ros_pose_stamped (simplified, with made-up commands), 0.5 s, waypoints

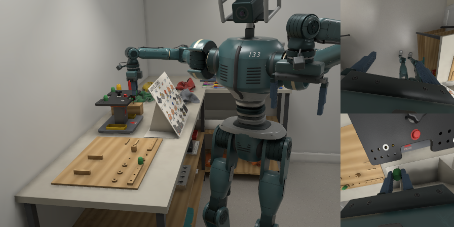R 81 -615 221, 0 1 -100, -90 -43 0, 22. L 476 325 392, 0 0 -100, 0 -100 0, 110. Base. Camera 1353 554 673, -76 -56 -32, -58 81 -4
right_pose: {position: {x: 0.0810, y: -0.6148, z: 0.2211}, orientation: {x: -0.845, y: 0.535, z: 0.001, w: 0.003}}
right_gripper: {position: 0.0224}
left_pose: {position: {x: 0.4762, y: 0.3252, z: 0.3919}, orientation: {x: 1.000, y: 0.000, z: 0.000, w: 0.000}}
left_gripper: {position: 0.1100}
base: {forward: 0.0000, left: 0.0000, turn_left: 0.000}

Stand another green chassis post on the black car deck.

right_pose: {position: {x: -0.0099, y: -0.6942, z: 0.2238}, orientation: {x: -0.845, y: 0.534, z: -0.003, w: -0.001}}
right_gripper: {position: 0.0084}
left_pose: {position: {x: 0.4763, y: 0.3253, z: 0.3918}, orientation: {x: 1.000, y: 0.000, z: 0.000, w: 0.000}}
